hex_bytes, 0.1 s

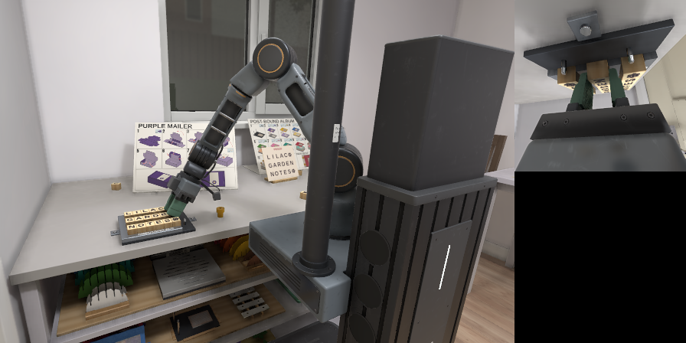R -242 336 786, -45 86 -25, 48 -1 -88, 28. Base. Camera 1119, 1 26 97, 100 -3 0

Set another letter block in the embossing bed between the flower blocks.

7FB7FF807800800800C0B800800800
